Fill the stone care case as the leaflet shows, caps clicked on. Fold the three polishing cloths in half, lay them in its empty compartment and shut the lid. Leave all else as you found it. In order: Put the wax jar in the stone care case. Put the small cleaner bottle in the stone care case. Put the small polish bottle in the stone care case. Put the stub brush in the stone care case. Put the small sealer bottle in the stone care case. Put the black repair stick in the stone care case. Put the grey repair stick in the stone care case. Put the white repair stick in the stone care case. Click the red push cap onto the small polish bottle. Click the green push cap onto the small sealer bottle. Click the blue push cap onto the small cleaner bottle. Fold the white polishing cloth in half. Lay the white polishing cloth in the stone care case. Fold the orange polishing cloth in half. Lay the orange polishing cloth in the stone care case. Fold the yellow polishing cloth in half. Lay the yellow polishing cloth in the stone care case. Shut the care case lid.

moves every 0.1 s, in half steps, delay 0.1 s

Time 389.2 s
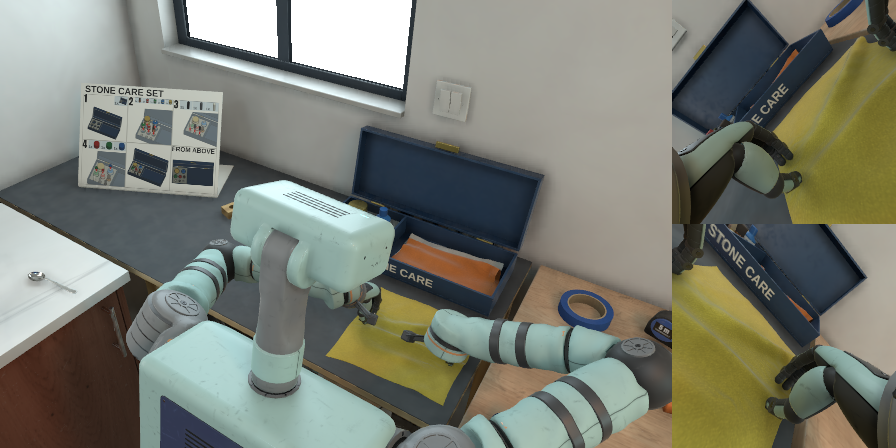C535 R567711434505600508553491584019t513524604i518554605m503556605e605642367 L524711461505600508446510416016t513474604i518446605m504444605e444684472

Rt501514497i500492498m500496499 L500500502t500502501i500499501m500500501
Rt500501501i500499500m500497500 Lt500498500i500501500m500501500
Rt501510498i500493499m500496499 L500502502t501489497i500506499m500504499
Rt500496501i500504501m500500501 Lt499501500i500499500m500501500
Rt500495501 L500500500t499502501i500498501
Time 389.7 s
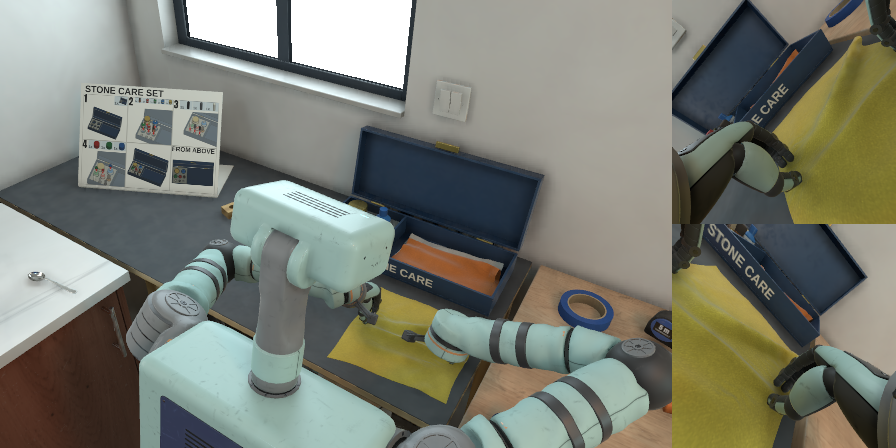C535 R567711435505600508553491584010t513528603i518549605m503553605e605642367 L524711462505600508446510416009t513470603i518450604m504447604e444685472

L500498500t499507502i500496501
Rt499495502
Rt499495502 Lt499507501
Rt499495502
Rt499494501 Lt499508501
hold
R500500498t500489501i500504500m500504500 L498496498500500502500t499513501i500495500m500496500
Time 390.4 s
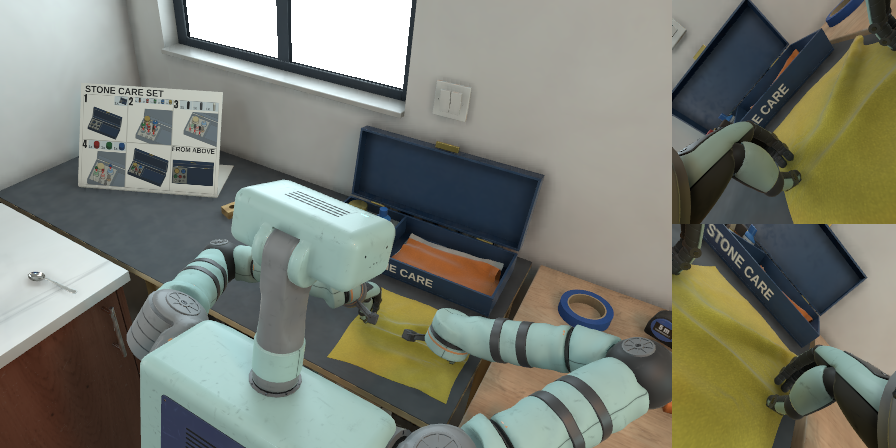C535 R567711435505600508553490584015t513526604i518554605m503554606e605641367 L525711462506600508446510416015t513473604i518446605m504446605e444684472

R497488496500500502500t500485501i500507500m500507500 L497486496t499517501i500493500m500494500
R500482498498500502500t499484500i500506500 L497478494t499516501i500494500
R502486502493500505500t500493499 L494482489502498498500t500505500
R503492506487502508500t500502499 L490492485t500496500
R504494510485500508500t500505500 L490496485504500497500
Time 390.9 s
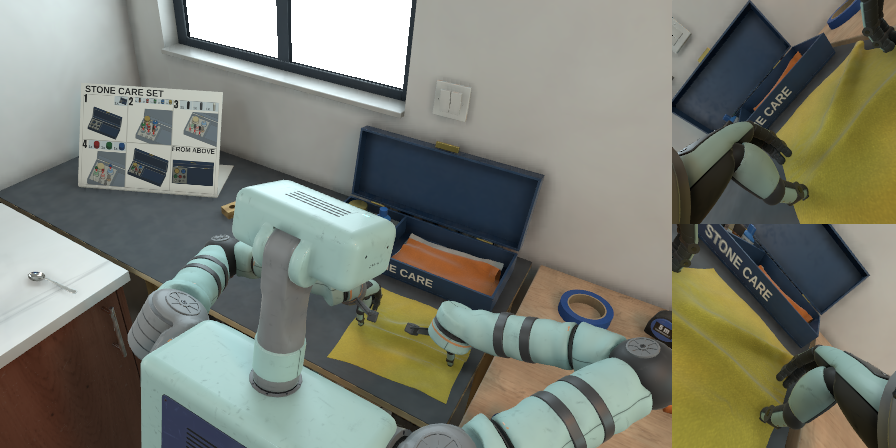C535 R568709436501600502554497584035t512513604i518560605m503561606e605640366 L523708460506599509447511416035t512487605i518439605m504440605e445682473

R504496510485500508500t500505500 L490496485t501495500
R505496507487500508500 L489496483502500500500
R503498506489500508500 L492498487502500500500
R500502502 L496504490
R500508500 L497508496
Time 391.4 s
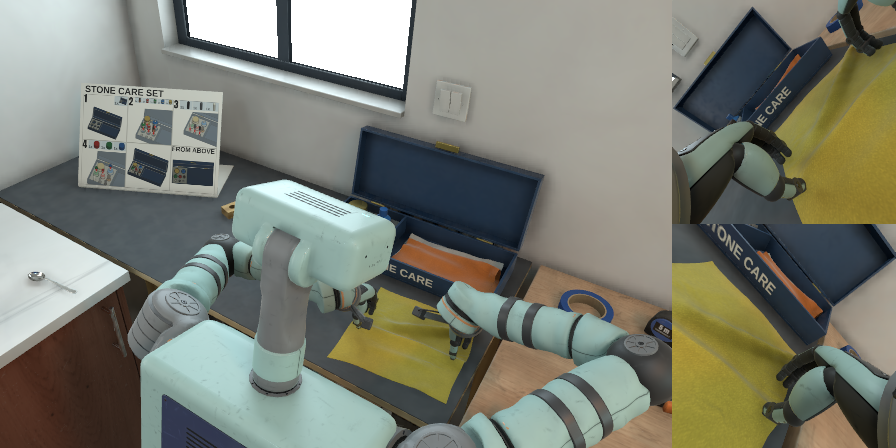C535 R569709437494599491553510584031t513518604i518561605m503561606e605640367 L522709457507599511447513416031t513483605i518439605m504440605e445682473

R500510498500500500500 L498510498
R498508498 L498508498
R498504498
hold
L500500498
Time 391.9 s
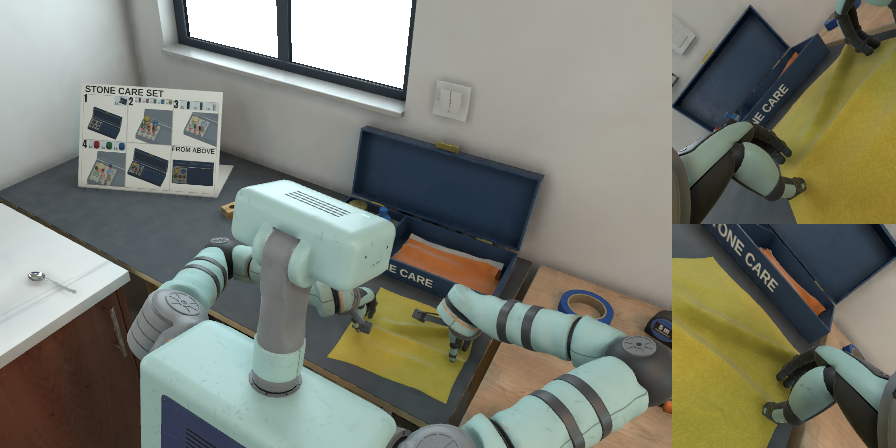C535 R569711438494600492553510584031t513518604i518561605m503561605e605641367 L521711457506599511447513416030t513482605i518439605m504440605e444683473

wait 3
Rm501499500
R498500498
hold
hold
R497500496 L500500500
R495500495 L503498504t500500499
R495500491 L503498508
R494500489 L504498510
R492500489i500498500m499500500 L505498507
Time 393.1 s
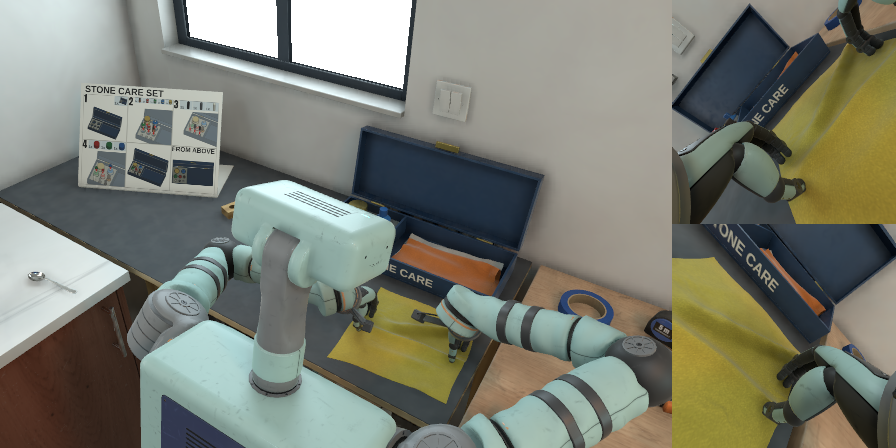C535 R568711437494600492553510584031t513518604i518563605m504561605e605641367 L522711459506599511447513416031t513483604i518439605m504440605e444683473

R492500489i500497500 L505498507t500499500
R492500489t500502500i500498500m499499500 L505496507
R492500489t501506499i500495499m500498499 L505498507t501498501
R494500489t501510498i500492499m500496499 L505498507
R494500489 L503498508
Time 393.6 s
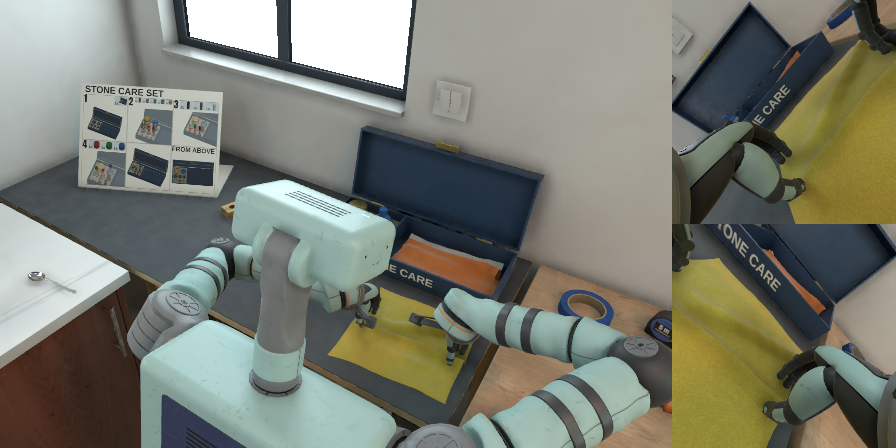C535 R567711434494600492553510584027t513521604i518562605m503559605e605641366 L524711461506599511447513416032t512484604i518439605m504440605e444684473

R495500491t500504499i500497499 L504498510
R495500493t500500501 L505500509t501496500
R495498493t499497501i500501500 L505500507502500498500t500496499
Rm500500501
R498498498t500497501 Lt501493499
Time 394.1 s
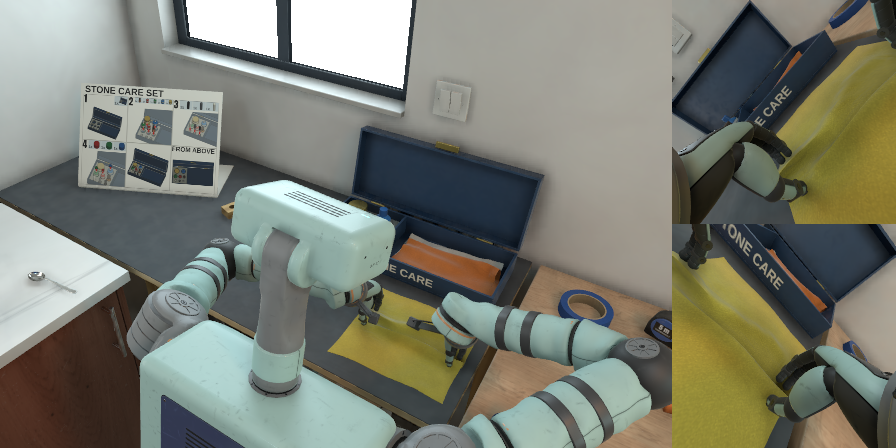C535 R565711432494599492553510584020t513525604i518558604m503557604e605640366 L525710463507599511447513416033t513485605i518439605m504440605e444684472

hold
hold
hold
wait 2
L498484498t500499500i500498500m500498500
Ri500500501 L498472498500500500500t500500499
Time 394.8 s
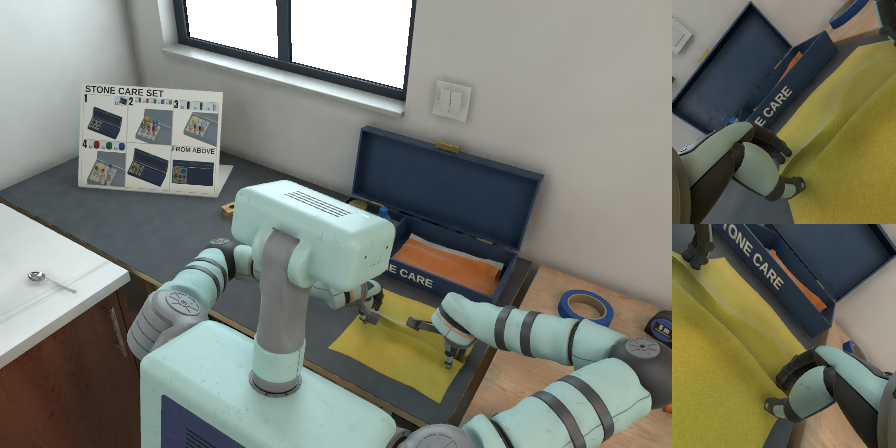C535 R565711432494599491553510584022t513523604i518558605m503557605e605640366 L525710463507599511447513416028t513480604i518439605m504439605e444683473

L500470498491500505500t500503500m500498500
L497474496482500513500t500504500
Rm500499500 L495486491478500514500
L492500487478500514500
L493510491483500511500
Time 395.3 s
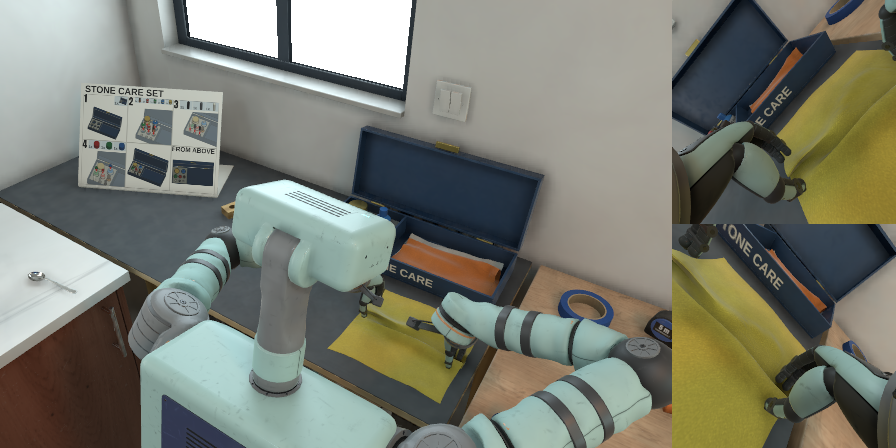C535 R565711432494599492553510584022t513523604i518557605m503556605e605640366 L524706462497600496447495415034t513484604i518437605m503438605e446676474

L497518494491500505500
L497520496496500503500
L498516498
L498508498
hold
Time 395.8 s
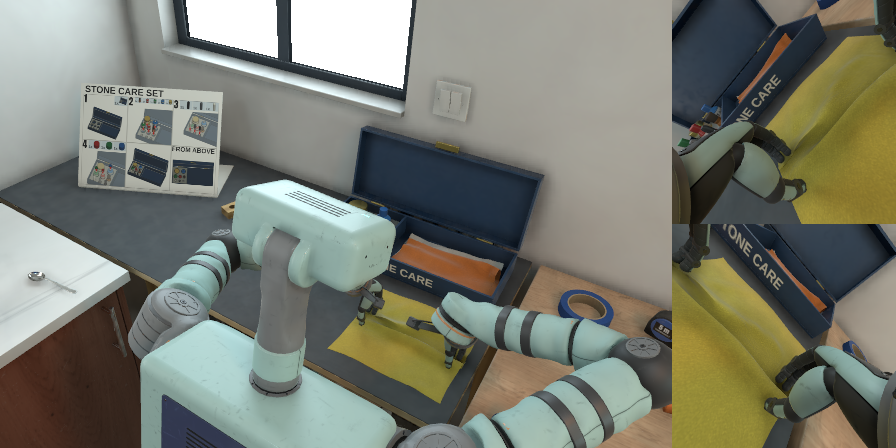C535 R565711432494599492553510584022t513523604i518557605m503556605e605640366 L524710461494599492447490416034t513484604i518437605m504438605e446679474

hold
L500498500
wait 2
Lm500499500
L498500498
Lm500498500
L497498496m500498501
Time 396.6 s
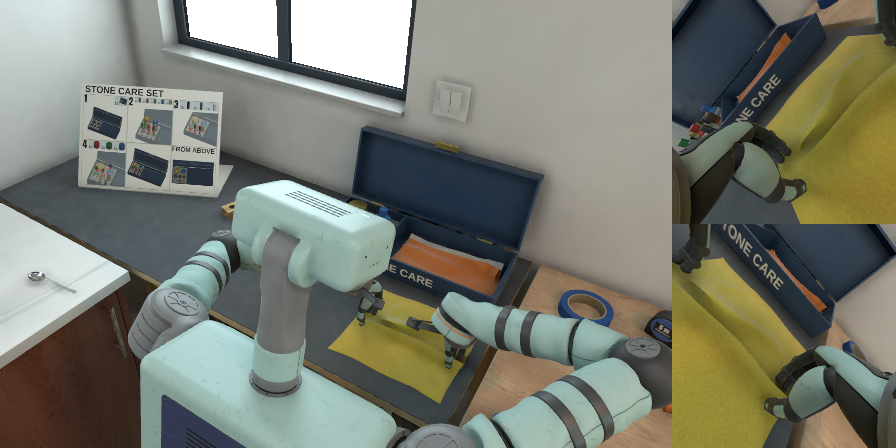C535 R565711432494599492553510584022t513523604i518558605m503556605e605640366 L524711461494600492447490416034t513484604i518438605m504438605e446679474

L497498494
L495498493
L495500491
L495500491
L492500489498500500500
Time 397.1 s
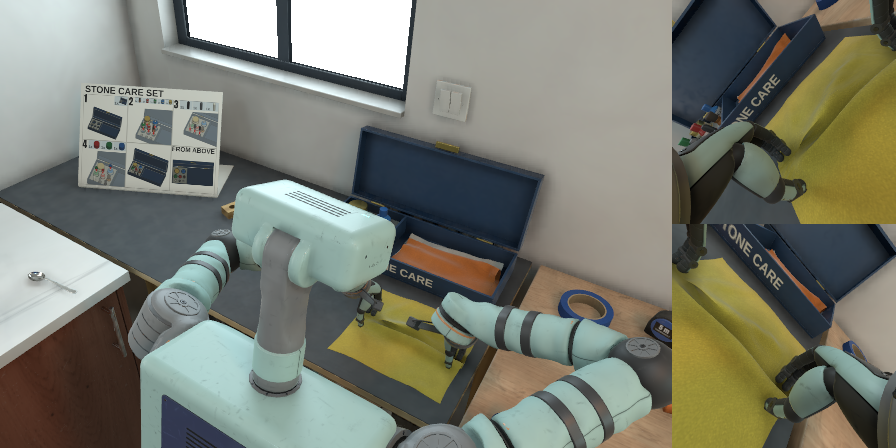C535 R565711432494599492553510584022t513523604i518557605m503556605e605640366 L523710460495600492447491416036t513484604i518437605m503435605e446679474

L495500491m500503500
Lm500504500
L497500496m500504500
Lm500504500
Lm500504500
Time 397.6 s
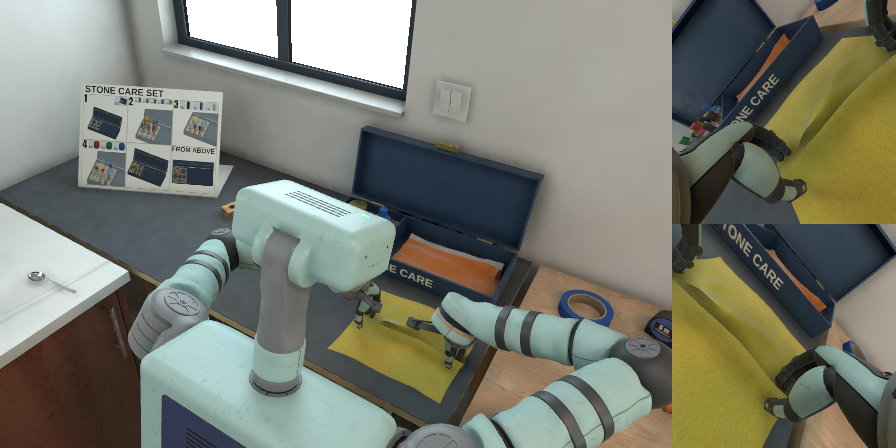C535 R565711432494599492553510584021t513523604i518557605m503556605e605640366 L522710459495600492447490416035t513484604i518437605m503436606e446678474

hold
Lm500504499
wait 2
L498500498t500499500i500502500m500501500
Lt500491499i500506499m500502500
L498500498502500500500t500496500i500504500
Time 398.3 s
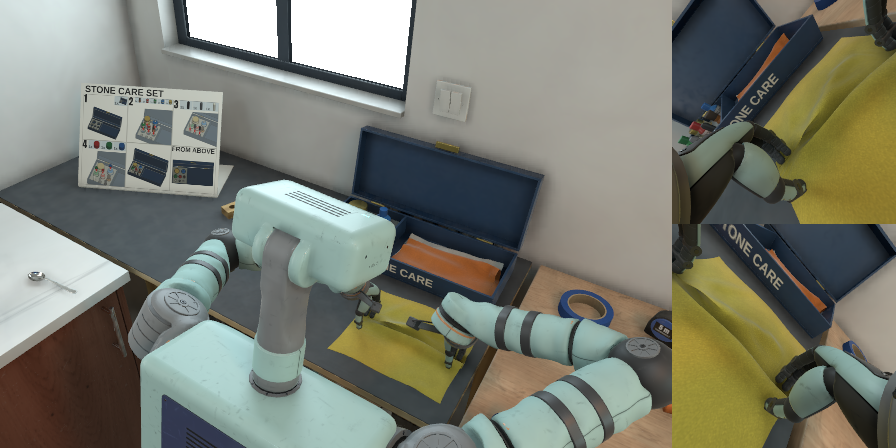C535 R565711432494599492553510584022t513523604i518557605m503556605e605640366 L522711459495599492447490416033t513484604i518437605m503440605e445678474

Lt501490498i500507498m500504499
Lt500501500i500501500m500501500
L497500496502500498500t500496500i500503500m500501500
Lt501488497i500508498m500503499
Lt499499501i500502501m500503501
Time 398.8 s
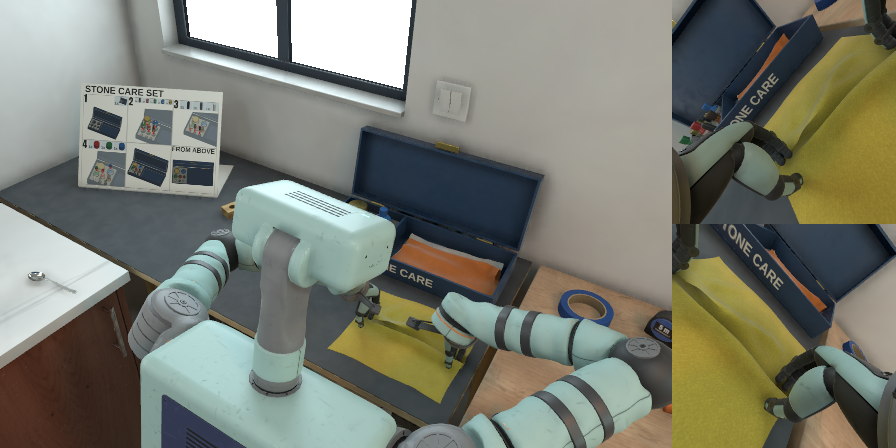C535 R565711432494599492553510584022t513523604i518557605m503556605e605640366 L522711459496600493447492416021t513476604i518443605m503442604e445679474

L500498498502500500500t499500501i500502501m500503501
Lt499505502i500498502m500501501
Lt501492498i500505498m500502499
Lt500500501i500501500m500502500
L498500498t500501500
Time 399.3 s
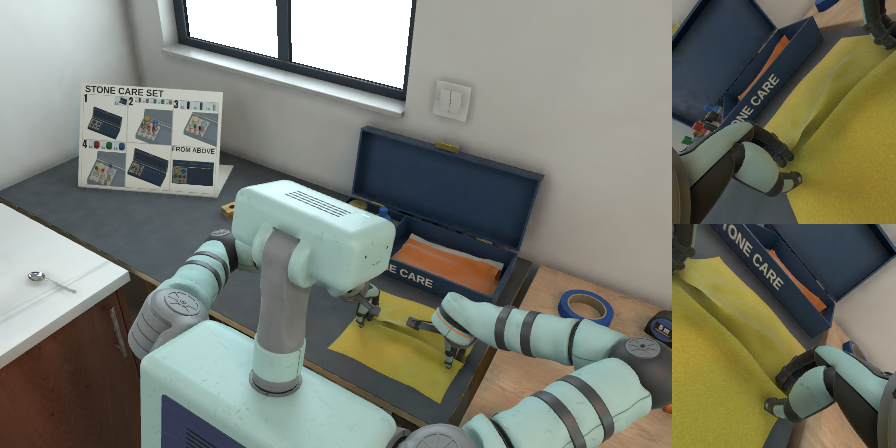C535 R565711432494599492553510584022t513523604i518557605m503556605e605640366 L522711459496600494447493416012t513471603i518448604m503446605e445679474

Li500498501
hold
Lt500501500
Li500498500
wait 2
L498482500496500501500t500506500i500491500m500494500
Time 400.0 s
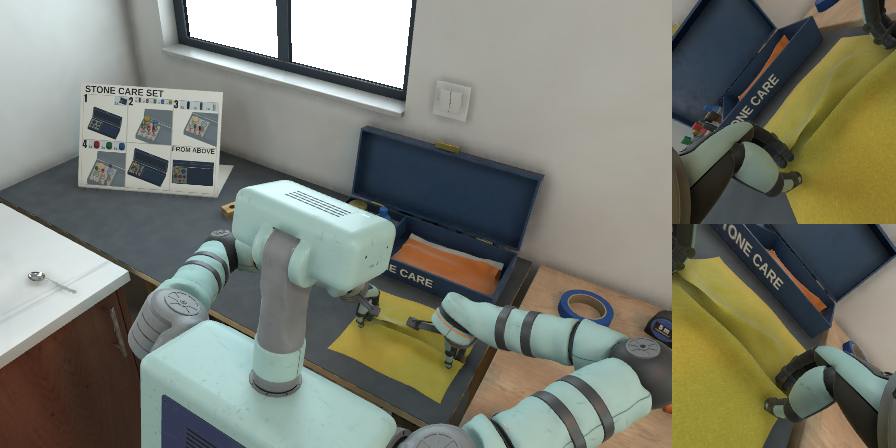C535 R565711432494599492553510584022t513523604i518557605m503556605e605640366 L522711459496600494447493416015t513474604i518447605m503446605e445679474

L500468502494500501500t500508500i500489500m500491500
L508464511496500503500i500493500m500493500
L516470524i500498500
L527484542i500501500
L533500556
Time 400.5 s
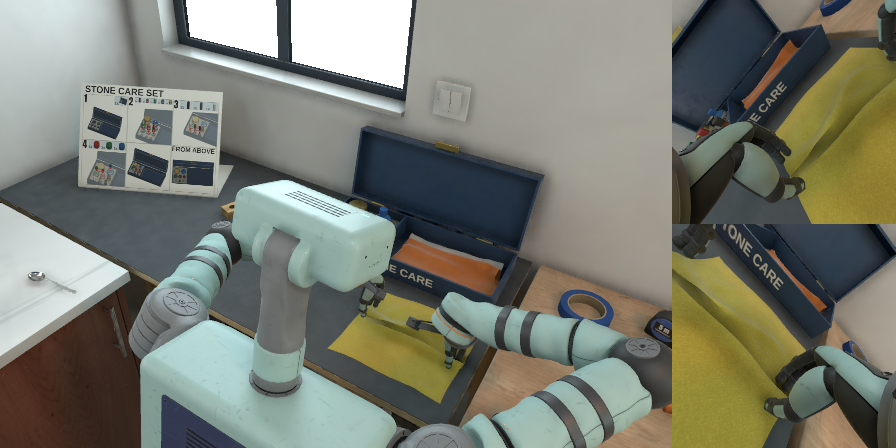C535 R565711432494599492553510584022t513523604i518558605m503556605e605640366 L526704464494599491447489416031t513482604i518438605m503439605e448674475

L530514548e515534490
L519524533
Rt500501500 L508524515
L503518504
L500508500
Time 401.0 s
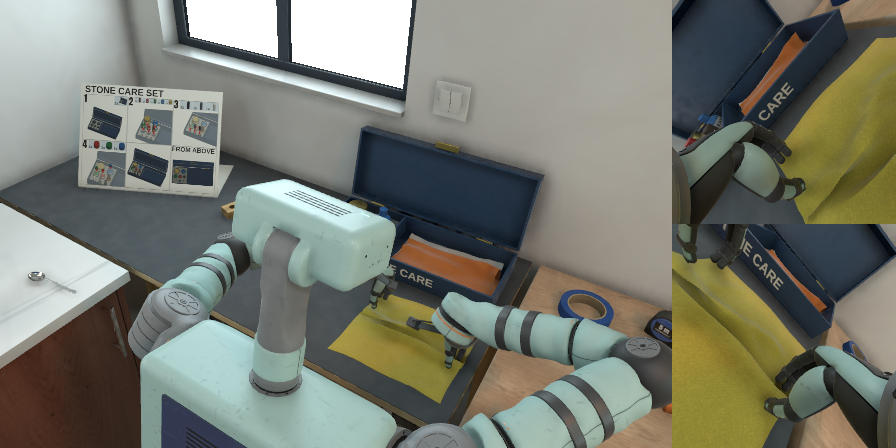C535 R565711432494599492553510584021t513523604i518557605m503556605e605640366 L531710473494599491447489416031t513482604i518439605m503439605e450681473

hold
hold
Ri500499500
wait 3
L500498498
hold
hold
Lt500497500i500501500m500501500
Lt501492499i500504500m500503500
L498498500t501488498i500507499m500504499
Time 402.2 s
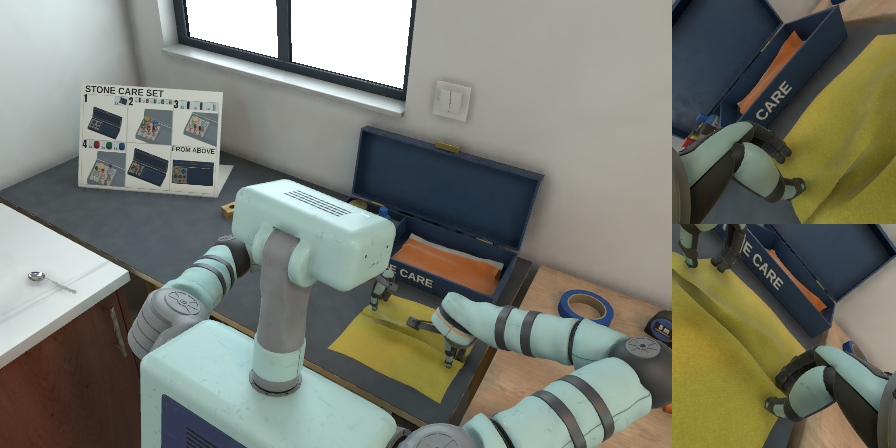C535 R565711433494599492553510584020t513523604i518557605m503556605e605640366 L531711473494599491447490416029t513481604i518439605m503439605e450681472

Lt500502500i500499500m500499500
L498500498m500498500
R498498498 L498496498i500496501
hold
hold
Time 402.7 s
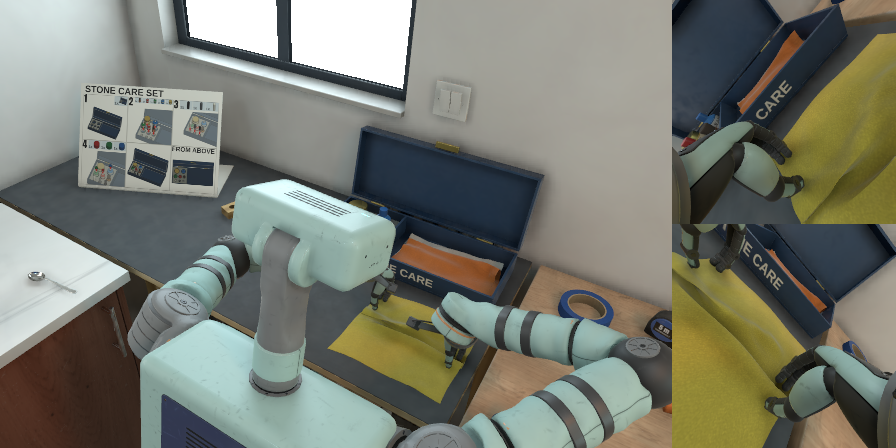C535 R565711432494599492553510584020t513523604i518557605m503556605e605640366 L531711473494599491447490416029t513481604i518440605m503440605e449681472

L500498498
hold
Rm500499500 Lt500503500i500498500m500498500
L498498498496500503500i500497500
L498500498494500503500i500497500
L500500500496500503500i500497500
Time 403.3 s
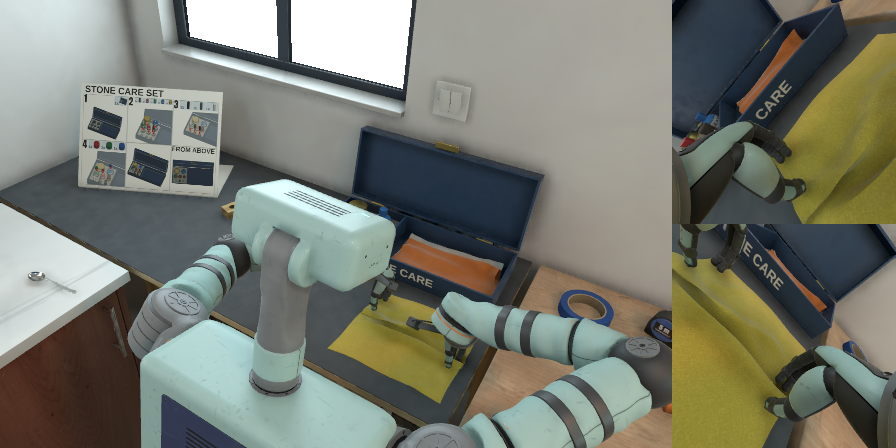C535 R565711432494599492553510584020t513523604i517557605m503555605e605640366 L531711473493599489447487416033t513484604i518438605m503438605e450681473

hold
L503500504
L503500508m500498501
L505500509i500496501
L506502511t500502500i500493500m500495501
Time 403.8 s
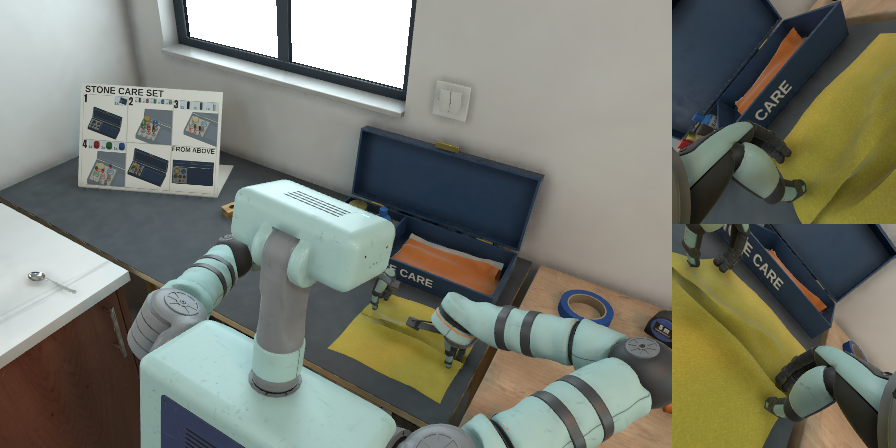C535 R565711432494599492553510584020t513523604i517557605m503555605e605640366 L532711474492599489447486416032t513484604i518440605m503439605e451681472

R500498500 L506502511i500492500m500494501
L506502513i500491500m500493501
L506502513i501491501
L506502511m500493501
L506502511m500493502
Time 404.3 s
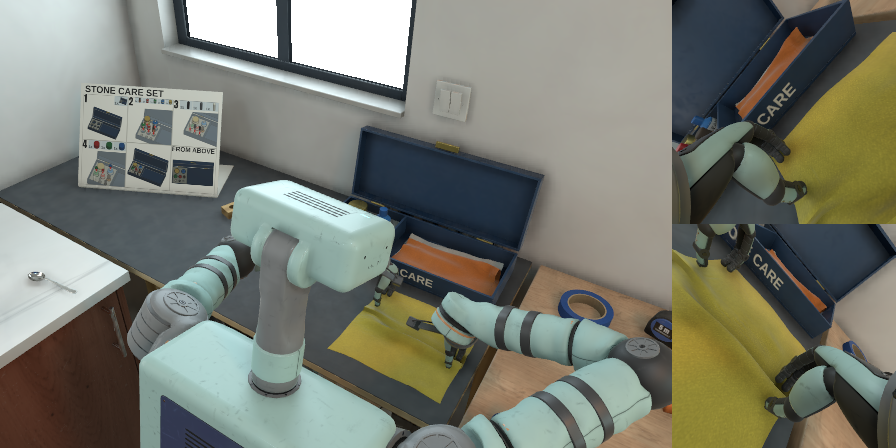C535 R565711432494599491553510584020t513523604i518557605m503555605e605640366 L534711477493599489447486416037t512486604i518437605m504437605e452681472

L506502511
Li500492502m500494502
Li500492501
Lm500493502
Li500491500m500494501
L499502504t500501500i500490500m500492501
L498490502498500500500i500489500
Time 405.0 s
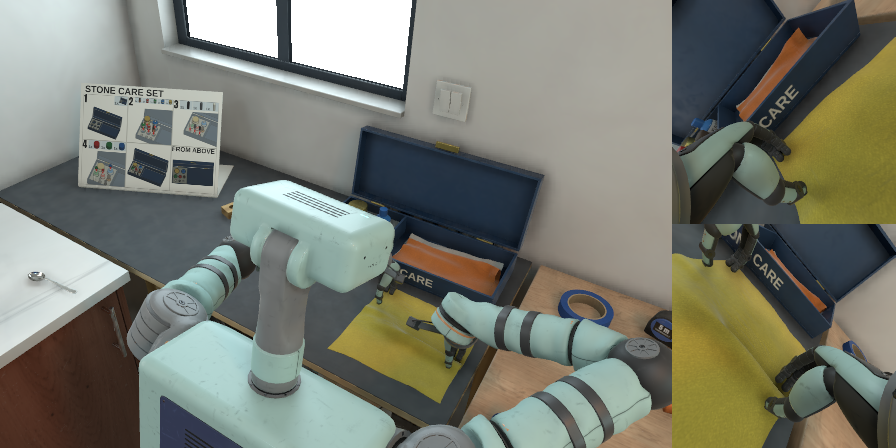C535 R565711432494599491553510584020t513523604i518557605m503555605e605640366 L535711478493599489447487416038t512486604i518436606m504435605e453681472

L495478495
L482476474498498500500i500500499m500499500
L468480452i500506500m500504499
L460490439i500507500m500505499
L460500437i500505500m500504499
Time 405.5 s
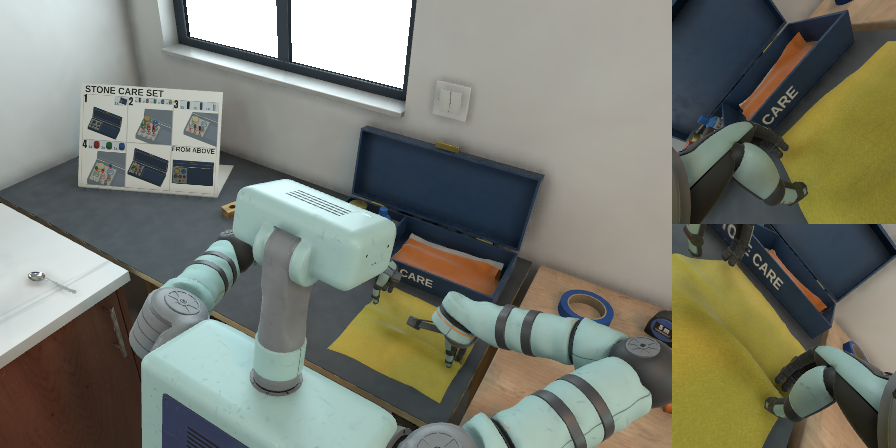C535 R565711433494599491553510584019t513523604i518556605m503554605e605640366 L530707472493599488447486416044t512487604i518430605m504431606e449677474

L471508456
L484514476
L494516489
L497514496
hold
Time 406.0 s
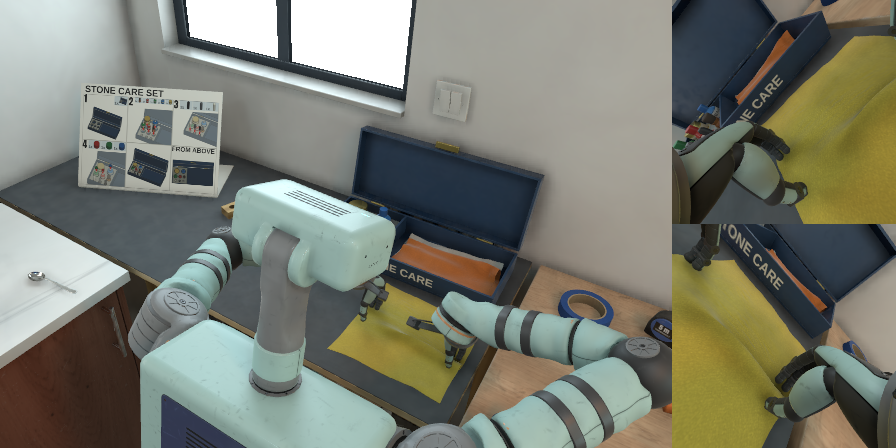C535 R565711433494599491553510584019t513523604i518556605m503554605e605640366 L525710463493599488447486416041t512487604i518434605m504433605e446678474

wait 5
Lm500501501
L497500496
L495500493
L492500489
L490500487
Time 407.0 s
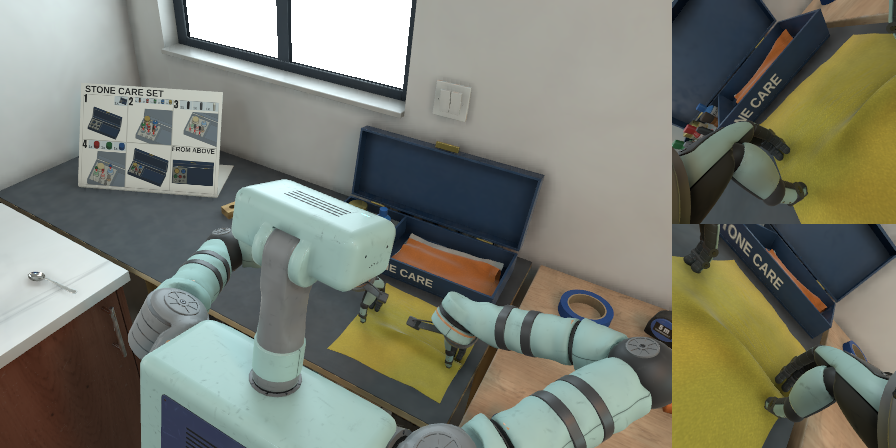C535 R565711433494599491553510584019t513523604i518556605m503554605e605640366 L525710463493599488447486416042t512487604i518434605m504432606e446678474

L490500485
L492500485m500504500
L492500485
L492500487m500505499
L490498487
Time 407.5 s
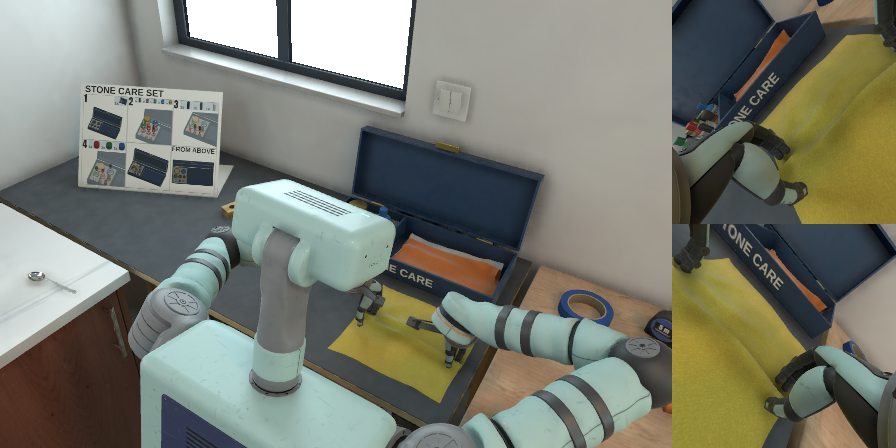C535 R565711433494599491553510584019t513523604i518556605m503554605e605640366 L523710460493599488447486416042t512487604i518434605m503432606e446677474

L490498487m500505499
L492498489
Lm500499500
Lm500497500
Li500501500
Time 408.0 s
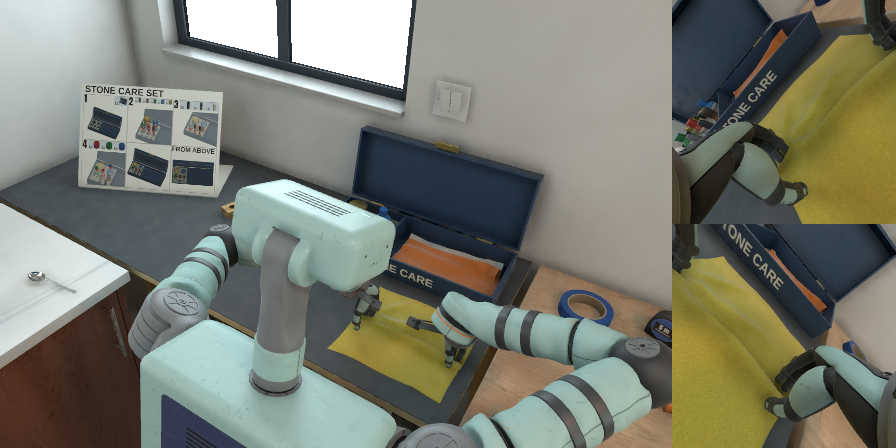C535 R565711433494599491553510584019t513523604i518556605m503554605e605640366 L521710458493599488447486416040t512487604i518433605m504436605e445676474

hold
Lt500498500i500503500m500502500
L500498498502502500500t501495500m500501500
L500498500506502497500t501487498i500508499m500504499
L500498502t500497500i500504500m500503500
L502498502504500497500t500494499i500505499
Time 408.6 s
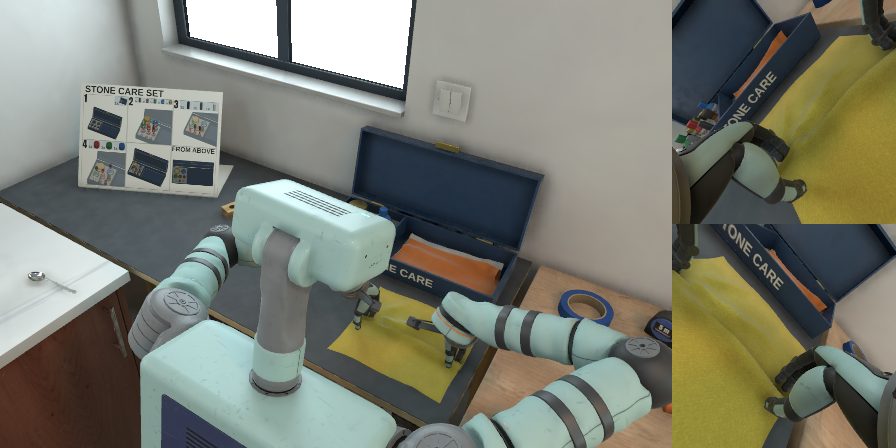C535 R565711433494599491553510584019t513523604i518556605m503554605e605640366 L522711458494599490447488416030t513480603i518438605m504437604e445677474

R498498498502500498500t499499500i500501500m500501500 L502498502506500497500t501484496i499512497m500507499
R498496498504500497500i501500500 L500498502506500497500t500499501i500504501m500503501
R497496496504500497500i501500500m500502500 L500498502506500497500t500502502i500501501m500504501
R497498496504500497500t500503500i500497500m500498500 L502498502506500497500t499504503i501500502m500503501
R498498498504500497500t501508499i499495499 L502498502504500497500m500505500
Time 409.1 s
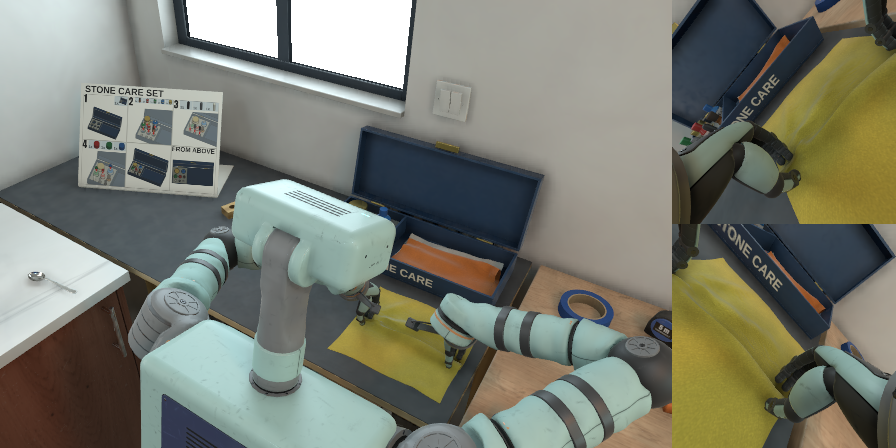C535 R565711432496600494554507584021t513523604i518556605m503556605e605640366 L523711459496600495446493416020t513476604i517444605m504442605e445678474

R500498498504500497500t502518494i499489496m500494498 L500498502t500494498i500505499m500503499
R500498498t500503500i500496500m500496500 L500498502t502480493i499514496m500507498
Rt499500501m500496501 L500496502t500495500i500505500m500504500
Ri500501502 L500496500t500501502
Rt499500502i500497501m500496501 Lt499509502i500496501m500503501
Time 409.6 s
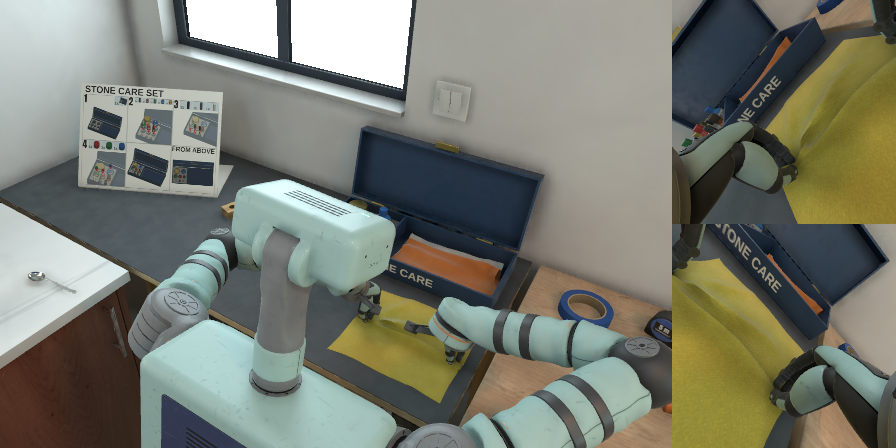C535 R565711433497600496554505584007t513531604i518550605m503550605e605640366 L523711460497600495446494416003t513466603i518452605m504449604e445678474

Rt500503501i500496501m500495500 Lt500507501m500504500
Rt500505500i500495500m500494500 Li500497500m500505500
Rt500506499i500493499m500494499 Lm500505500
Rt500506500i500493499m500494500 Lt500501500m500505500
Rt500505500i500494499m500494500 Lm500505500
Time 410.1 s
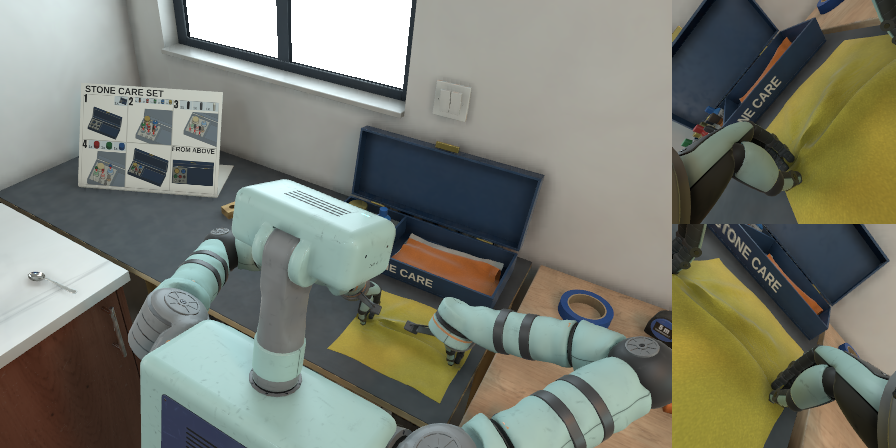C535 R565711433497600496554505584000t513535605i518544606m503543605e605640366 L523711460497600496446495416010t513474604i518448605m504455605e445678474

Rt500506500i500495499 Lm500505500
R500498500t502514495i499491497m501495497 Lm500505500
Rt504531486i497480490m502489493 Lt501487497i499507498m500503498
Rt507542474i495473483m502485490 Lt503473489i499517493m501507495
R498498498i495472483 Lt505463479i499524488m501511492
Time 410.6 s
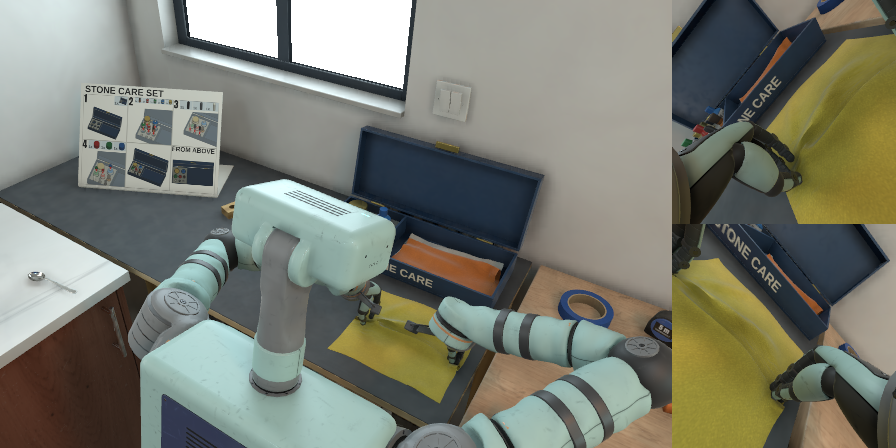C535 R566711433497600496554505584000t512540604i518541605m503538605e605640366 L523711460497600496446495416001t513470604i517452604m504461605e445678474

Rm502487492 Lt504469481
Ri495475484
Lt504470481i499520490
Lt504469481m501511493
Rt507534477 Li499521489m501512493
hold
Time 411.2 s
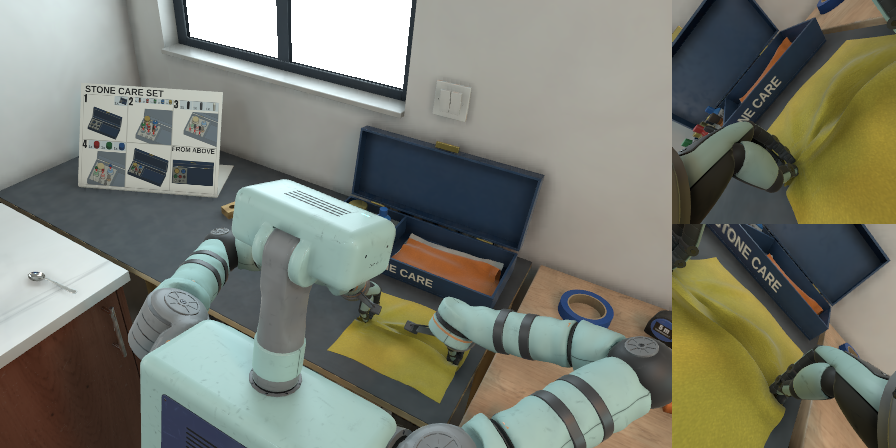C535 R565711433497600496554505584000t512544603i518539605m503537605e605640366 L523711460497600496446495416000t514466603i518455604m504462604e445678474

Lt504468480i498522488
Lm501512493
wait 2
Lm501512492
Lt504467480
hold
Li498522488
hold
Li498523487
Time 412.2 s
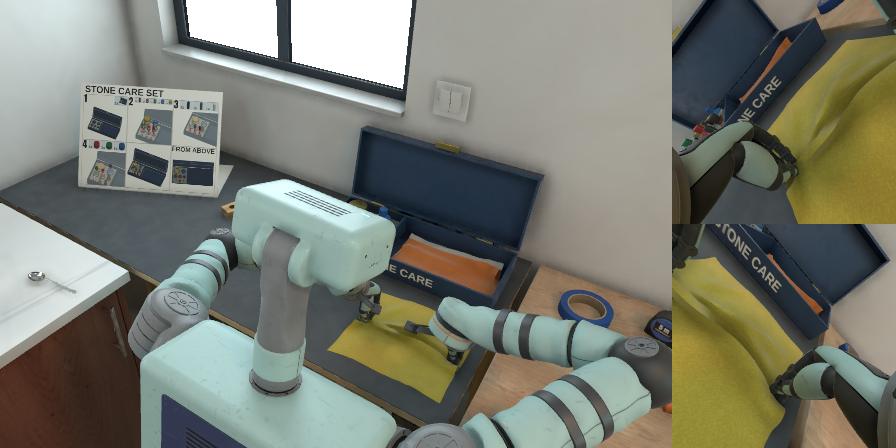C535 R565711433497600496554505584000t512545603i518539605m504535604e605640366 L523711460497600495446495416000t514466603i518455604m504463604e445678474

Lt504467479
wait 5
Rm501493495
Rt508529479
hold
hold
Rt508528480
Ri496478486
Rm501494496
hold
Rt508526482i496477485
hold
hold
Rt508526481
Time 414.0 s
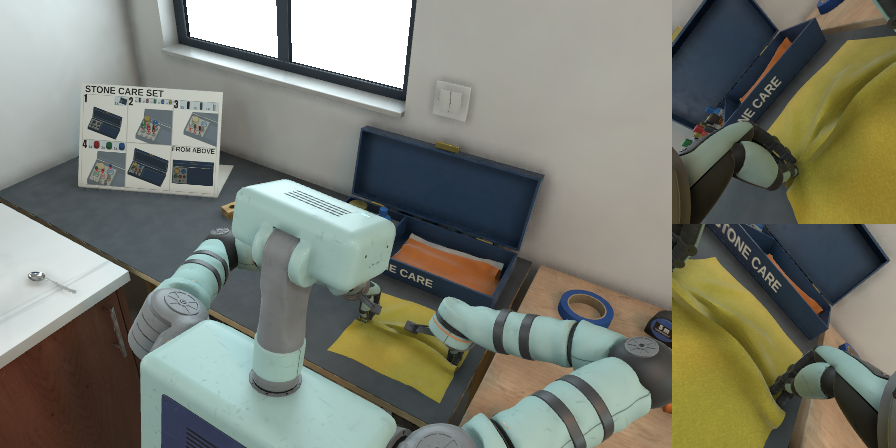C535 R565711433497600496554505584000t510552600i518536603m504531601e605640366 L523711460497600495446495416000t514466603i518455604m504463604e445678474

hold
hold
hold
Rt508525482
hold
hold
hold
hold
hold
hold
hold
hold
hold
hold
hold
hold
hold
hold
hold
hold
hold
Ri496479486
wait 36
R500482500t508523484i496481488m501495497
R501468504500498500500t505507495i499493496m499505501
R506466513496498503500t503482504i500512502m498521504
R514470522491500505500t503466505i501521502m498527505
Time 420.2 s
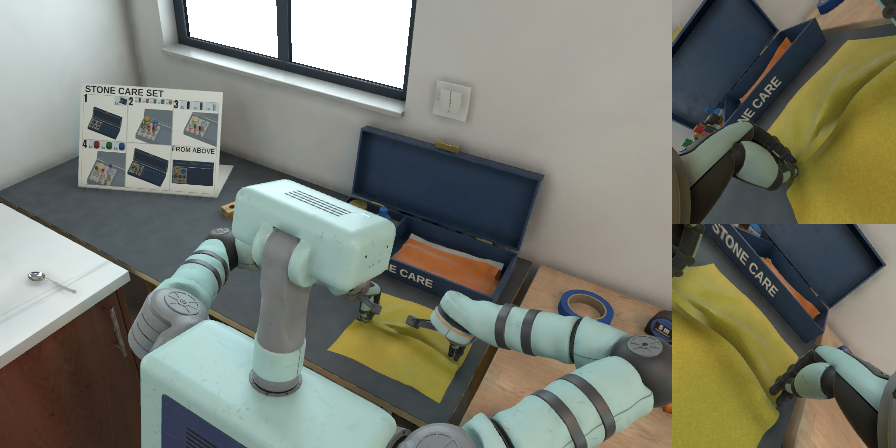C535 R566706434496600494553507585000t510552599i517538603m504534601e605638365 L523711460497600496446495416000t514466603i518455605m504463604e445678474

R520484535491500505500t502467506i501523501m499528504
R523496543493500505500i501522502m498525506
R523506541t500467509i502524505m498522508
R517512534t499466508i503524506m498519508
R511516519i503524507
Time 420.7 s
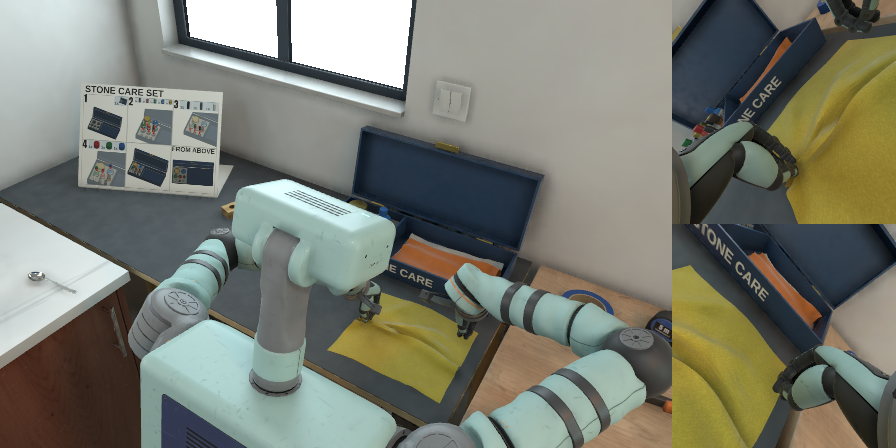C535 R572706445493599488552514584000t512549596i518540598m504539596e604639370 L523711460497600495446495416000t514466603i518455604m504463604e445678474

R505516507t498466507
R500514502i503524508
R498512498500500500500t497467508
Rt497467508i504525509
Rt496468507i505526509m497519509
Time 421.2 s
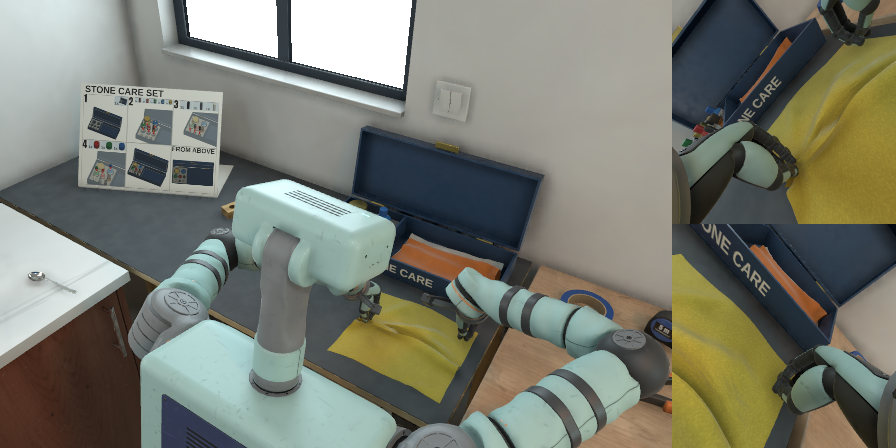C535 R573710446493599488553514584000t512546595i518538598m504538595e604642371 L523711460497600495446495416000t514466603i518455604m504463604e445678474

Ri505527510
hold
Rt495471506i504523506m497519509
Rt498488501m500512504
R500500500t501495501i499505499
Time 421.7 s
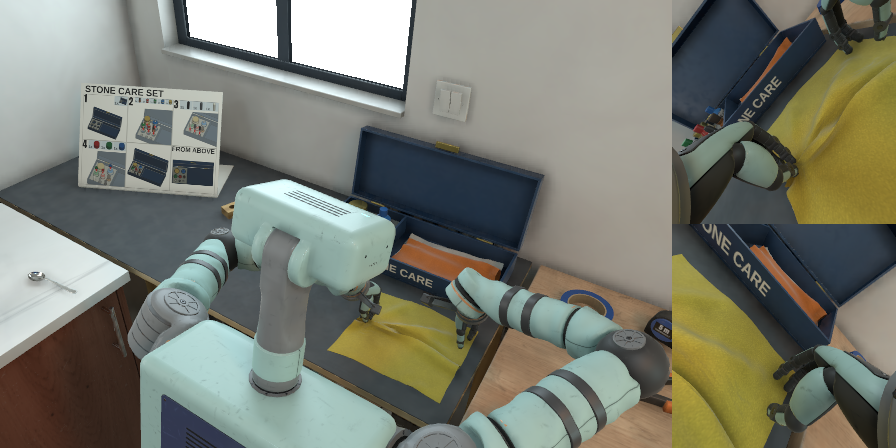C535 R573710446493599488553514584031t508517602i522561607m501558604e604642371 L523711460497600496446495416000t514466603i518455605m504463604e445678474

Rt502498501i497504498
Rt502499501i496505497m501503500
Rt502499501i495505498
Rt502499501m502503500
R498498498i500500501
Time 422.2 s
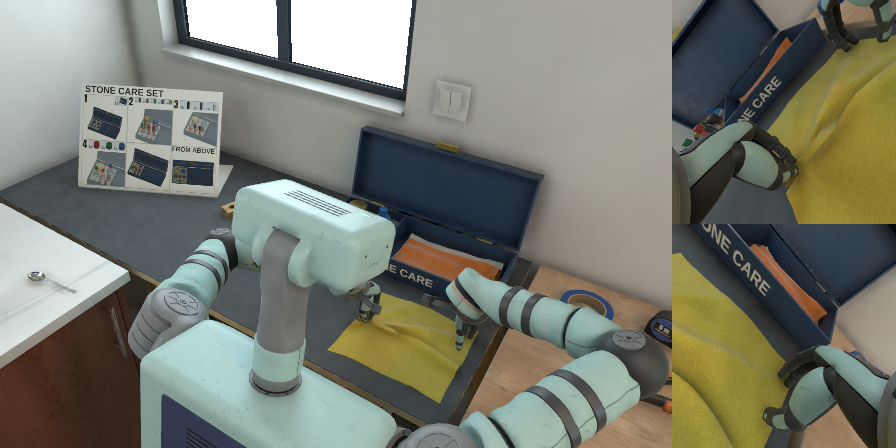C535 R573710446493599488553514584039t510513603i517566604m502563605e604642371 L523711460497600495446495416000t514466603i518455605m504463604e445678474

Rm502503500
hold
R500500500t501501500i501498500
R503500506t501501501
R504500510
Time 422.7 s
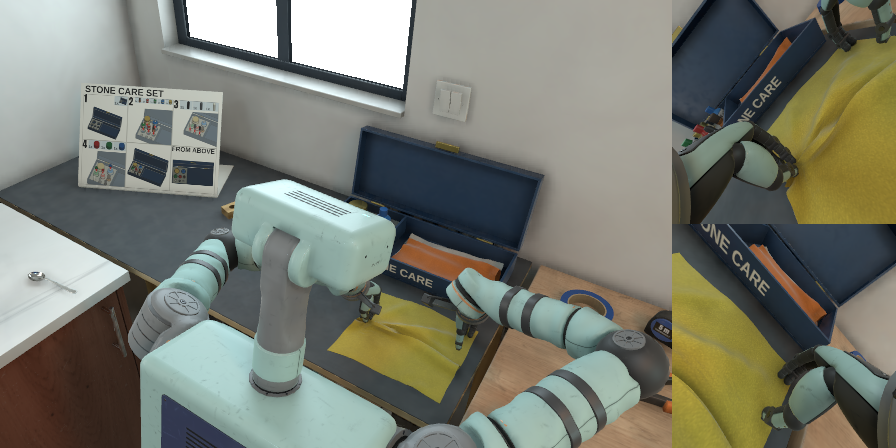C535 R573710446493599488553514584038t512514604i518564605m504565605e604642371 L523711460497600496446495416000t514466603i518455605m504463604e445678474

R506500511
R508500511t501500500
R508500511i500502501m499502501
R508500511i500503501m499503501
R508502511i500504501
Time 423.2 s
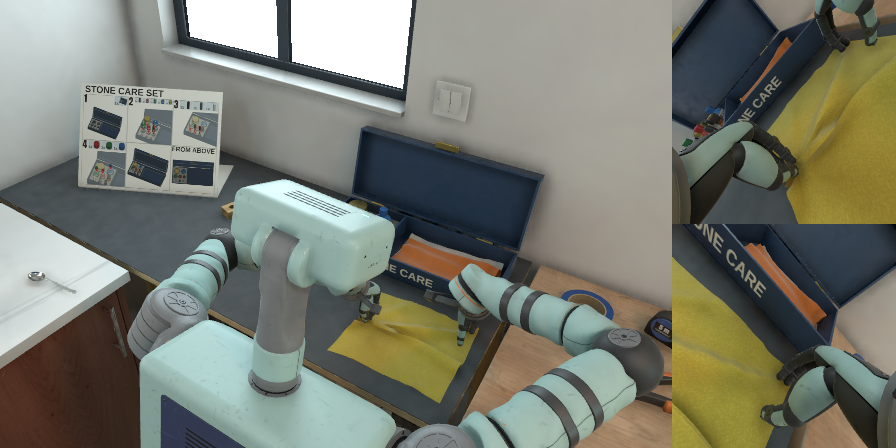C535 R575710450493599488552514584036t513514604i518561605m504563605e603643373 L523711460497600496446495416000t514466603i518455605m504463604e445678474

R508502513i500506501
R508502513i500507501m499504502
R508502511i500508501
Ri500509501
R502504502i500509500m500506501
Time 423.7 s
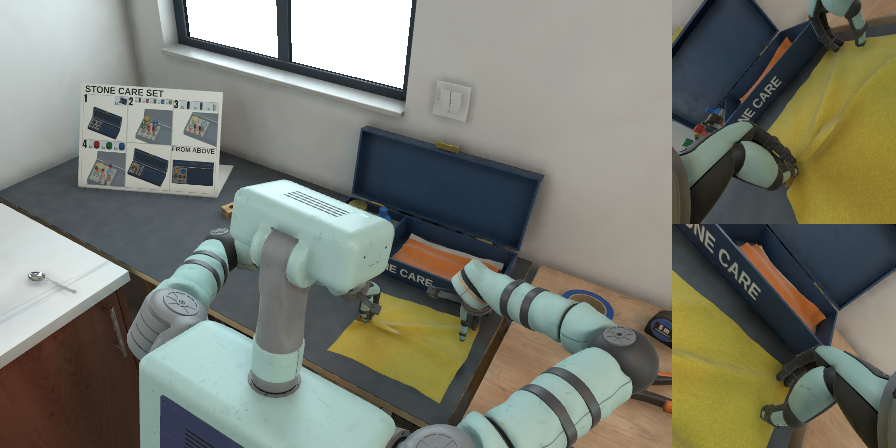C535 R577710452493599489552514584035t513514604i517561605m503562605e602643374 L523711460497600496446495416000t514466603i518455605m504463604e445678474

Ri500510500
Ri500511500m500507501
Rm500507502
Ri500510501m500507502
Rm500508502
Ri501509501
R502502500t500499500i501511500m500509501
R502490500m500510501
